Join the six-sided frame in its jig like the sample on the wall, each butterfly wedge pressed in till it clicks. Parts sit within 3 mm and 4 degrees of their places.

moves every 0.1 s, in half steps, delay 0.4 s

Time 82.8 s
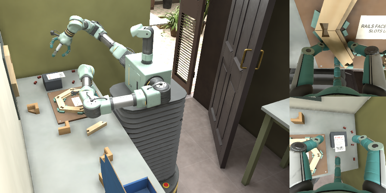C534 R371681647441581499505505600083t500451647i543525646m457524646e423662710 L428744593502600500416502555047t500537647i524484645m476484645e448699527

L503500500
hold
hold
hold
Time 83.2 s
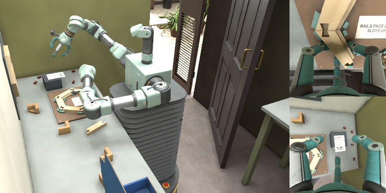C534 R371681647441581499505505600083t500451647i543525646m457524646e423662710 L428743593499600502417498555047t500537647i524484645m476484645e448700526

Lt500491498i498505499m503505499
Lt500497500i499502500m501502500
Lt500501500i501500500m499500500
Lt500502500i502499500m498499500
Lt500503500i503498500m497499500
Li503499500m497499500
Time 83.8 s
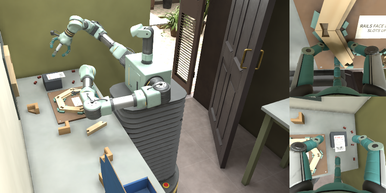C534 R371681647441581499505505600083t500451647i543525646m457524646e423662710 L428744593499600502417498555047t500537647i524484645m476483645e448700526

hold
Lt500499499i504499500m496499500
Lt500497500i505499501m495499501
hold
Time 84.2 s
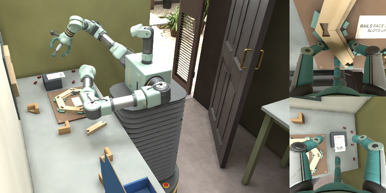C534 R371681647441581499505505600083t500451647i543525646m457524646e423662710 L428744593499600502417498555052t500540647i526482645m474482645e448700526

Lt500498500
Li503500501m496499501
Li504500501
Lm495499501
Lt500503500i508498501m492498501
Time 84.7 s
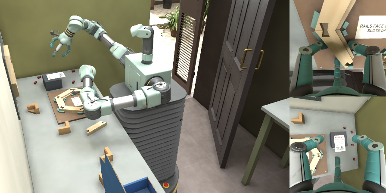C534 R371681647441581499505505600083t500451647i543525646m457524646e423662710 L428744593499600502417498555056t500539647i530481646m471481646e448700526

L501494499t500512499i517493500m483493500
L501490499i519492500m481492500
L504484499t500508500i521492500m479491500
L504478499t500502500i522492500m478492500
L506462494i524492499m476492499
L506452489500500503500i523493499m477493499e500476494
L513452471501502507500i502499500m499500500
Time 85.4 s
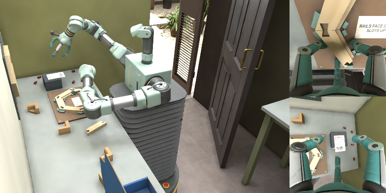C534 R371681648441581499505505600083t500451647i543525646m457524646e423662710 L428743593499600502417498555067t500547646i532479646m468479646e448699526

L524458447501504513500i491503501m509503501
L533476416502506523500i488504501m512504501
L542494396504508527500
L545506385499510520500
